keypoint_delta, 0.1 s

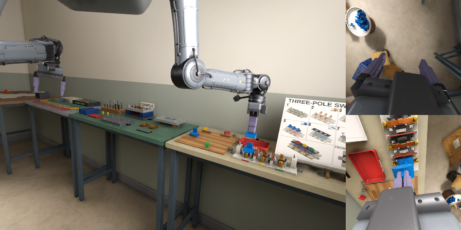R 365 212 773, -3 100 -5, -52 -5 -85, 7. L -591 97 871, -21 97 10, 90 15 41, 94. Base. Camera 334, 1 21 98, 100 -5 0

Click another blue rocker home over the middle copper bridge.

R530502464501500500507502513 L500500500 B500500500
